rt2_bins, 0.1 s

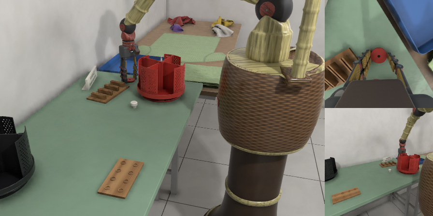R 628 -424 22, 0 0 -100, -75 -66 0, 54. Base. Camera 376 1228 699, 4 -89 -46, -100 -5 1

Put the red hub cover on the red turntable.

0 128 129 142 128 129 128 169 128 128 128
